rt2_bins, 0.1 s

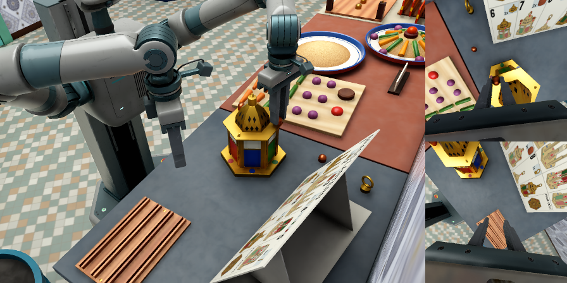R 603 -219 240, 0 0 -100, 82 -58 0, 42. L 651 114 152, 0 0 -100, -10 -99 0, 22. Base. Camera 1076 -572 794, -53 52 -67, 75 66 -8

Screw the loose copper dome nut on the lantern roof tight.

0 128 128 128 128 128 128 170 128 128 128 128 128 168 192 128 128 128
